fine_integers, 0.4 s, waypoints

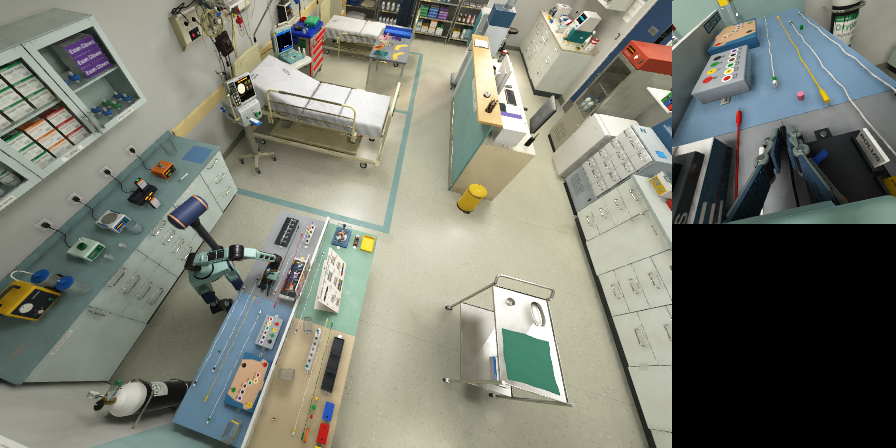R 356 357 872, 55 -55 -63, -71 -71 0, 10. Base. Camera 1061 474 2764, -45 30 -84, 48 88 5
35601,35747,87223,23795,-9867,11272,967,0,0,0

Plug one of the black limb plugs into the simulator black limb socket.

35464,36242,88225,23916,-9948,11194,7,-3,1,1
